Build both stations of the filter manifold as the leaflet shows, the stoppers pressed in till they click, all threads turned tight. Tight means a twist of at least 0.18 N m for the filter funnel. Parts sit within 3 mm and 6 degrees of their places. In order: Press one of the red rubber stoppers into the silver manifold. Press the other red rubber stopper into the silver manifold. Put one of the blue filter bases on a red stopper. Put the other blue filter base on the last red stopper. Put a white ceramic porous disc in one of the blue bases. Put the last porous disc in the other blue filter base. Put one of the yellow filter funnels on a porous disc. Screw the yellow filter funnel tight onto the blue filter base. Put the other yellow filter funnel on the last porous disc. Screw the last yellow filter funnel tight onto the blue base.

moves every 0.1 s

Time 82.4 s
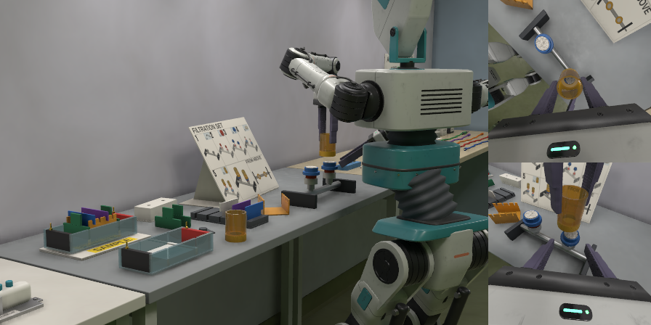C509 R587593857419557515519500598078e712530857 L575574857500600500454500589057e541504790

R495504501 L503503503
R490508502501500500500 L506507505
R484512503e484512508 L506513506
R481514504e482517508 L504516504
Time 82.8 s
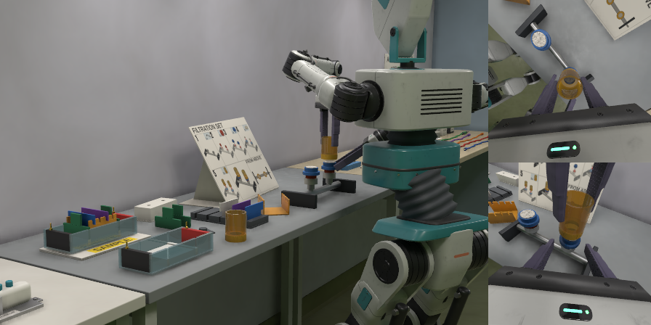C509 R582597858420557516519500598078e707533859 L577578859500600500455500589057e543506792

R483512503e484515506 L503515502
R488509502500500500460e489513503 L501511501
R493504501500500500460e495509501 L500505500
R498502501500500500460e498504500
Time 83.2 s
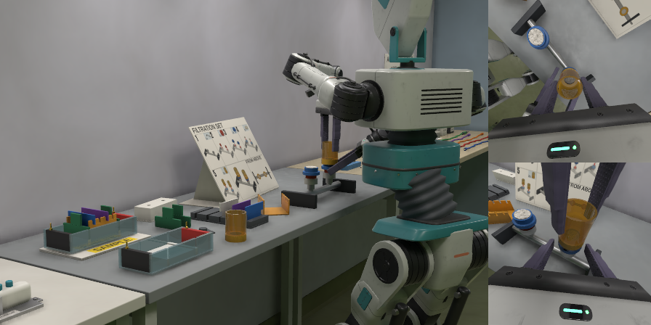C509 R577600859420557516519500598078e702539861 L577581860500600500454500589057e543508793

hold
hold
R500500500500500500460
R500500500500500500490
R500500500500500500490
R500501500500500500490
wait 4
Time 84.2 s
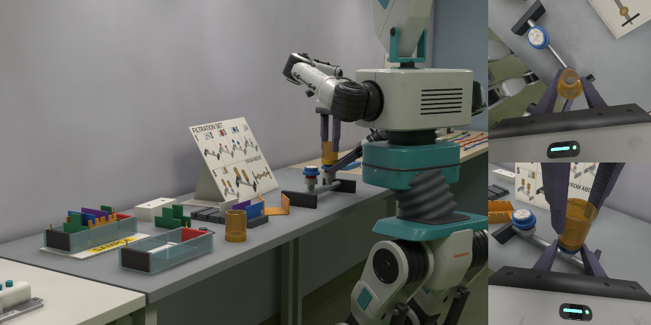C509 R577600859419557516519500598056e702539861 L577581860500600501454499589057e543508793

L500502500500523500500
L500502500499546500500e500505501
L500502500499554500500
L500502500500555501500
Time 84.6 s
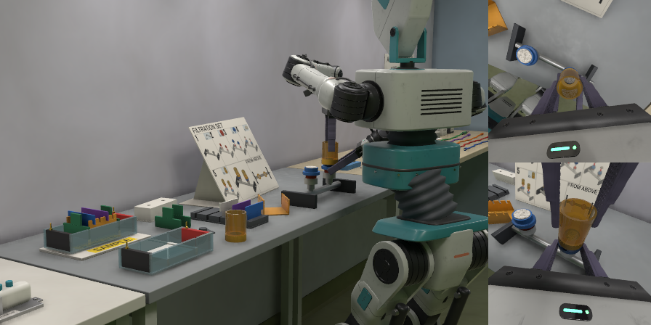C509 R577600859419557516519500598056e702539861 L577582860500600500496500600057e543510793

L500502500500555500500
L500502500500555500500e499503501
L500502500500555500500
L500502500500555501500
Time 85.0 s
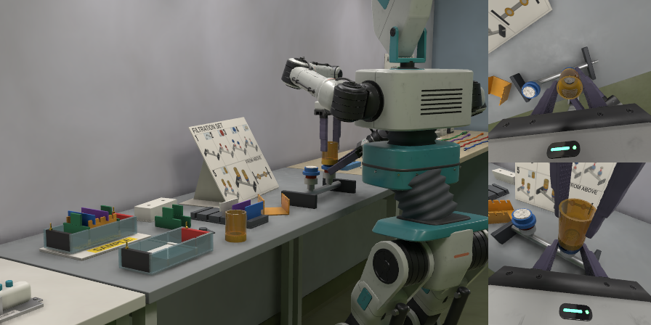C509 R577600859419557516519499598056e702539861 L577582860500600500578500563057e542512793

L500502500500555501500
L500502500500555500500e500504502
L500502500500554500500
L500502500500555500500
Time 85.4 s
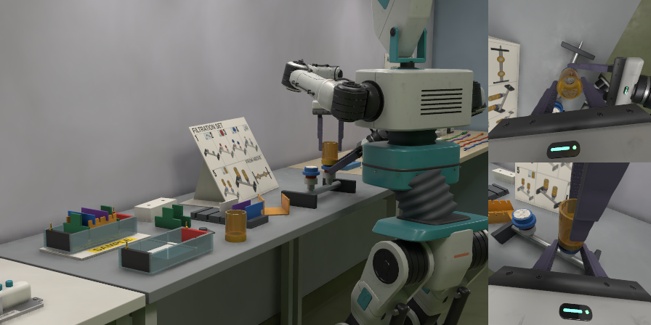C509 R577600859420557516519499598056e702539861 L577582860500600500599500486057e542514794

L500502500500555500500e499503500
L500502500500555500500
L500502500500555500500
L500502500500555500500e498502499
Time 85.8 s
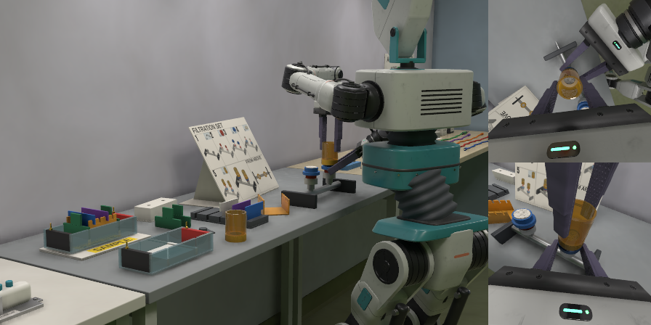C509 R577600859420557516519499598056e702539861 L577582860500600500565500424057e542516794

L500502500501555500500
L500502500500555500500
L500502500500555500500
L500501500500555500500e498502499
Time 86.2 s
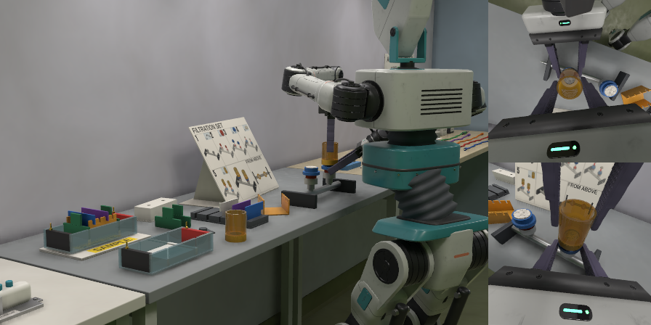C509 R577600859420557516519499598056e702539861 L577582859499600500478500402057e541518794

L500501500500555500500
L500502500500555500500
L500501500500554500500e499501500
L500501500500554500500
